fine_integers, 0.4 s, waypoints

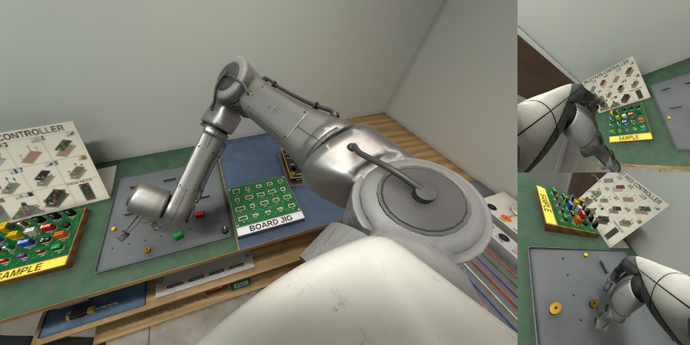R 572 42 53, 0 0 -100, 96 28 0, 14, tips 16 29 122, 18 72 123, 7 47 80, -11 44 71. L 580 347 417, 0 0 -100, -100 0 0, 104, tips 9 10 133, 25 -112 135, 6 -113 135, -11 -113 131. Base. Head -39 48. Camera 117 -47 638, 51 -42 -75, -63 -77 0
57154,4236,5282,-18794,-25124,33,1443,1616,2917,12221,1765,7250,12323,710,4710,8031,-1069,4361,7090,57956,34652,41674,22196,-22182,-9,10370,877,991,13309,2491,-11246,13485,646,-11258,13531,-1139,-11328,13127,0,0,0,-6860,8436

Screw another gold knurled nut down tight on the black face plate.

57400,4115,988,-18797,-25126,34,1474,1603,2936,12220,1749,7247,12305,708,4724,7966,-1067,4360,7099,57964,34638,41678,22198,-22186,-20,10370,877,991,13309,2491,-11246,13485,646,-11258,13531,-1140,-11328,13128,8,13,3,-6842,8436
